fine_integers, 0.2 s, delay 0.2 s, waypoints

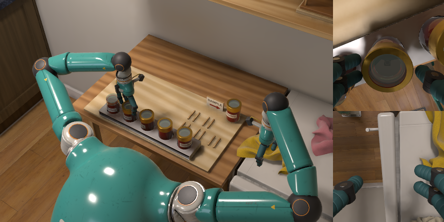R 378 -336 213, 0 0 -100, 100 0 0, 63, tips 0 -41 146, 12 40 146, -12 40 147. L 391 251 105, 1 -1 -100, -42 -91 0, 66, tips 0 42 145, 12 -41 146, -12 -41 146. Base. Camera -513 -597 1383, 55 40 -73, 56 -83 -4
37843,-33614,21255,-22236,-22147,15,6320,0,-4072,14576,1151,3963,14638,-1152,3955,14654,39090,25071,10510,30651,-6696,120,6596,0,4213,14506,1152,-4113,14646,-1151,-4074,14635,0,0,0

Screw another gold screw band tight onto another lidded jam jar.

37874,-33605,21245,-22192,-22062,-133,6346,0,-4097,14577,1151,3952,14639,-1151,3990,14657,39290,24915,10532,30537,7088,146,6707,0,4267,14503,1152,-4165,14646,-1151,-4166,14635,-53,-43,2
